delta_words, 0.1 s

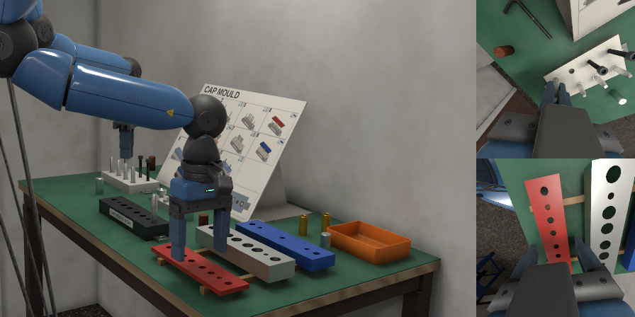R -50 365 976, 0 100 0, 81 0 59, 74. L -290 345 1627, 0 100 0, -10 0 -100, 11. Base. Camera 415, 1 21 98, 100 -4 0

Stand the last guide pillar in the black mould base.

R right 0 L up 3 close 11 B500500500
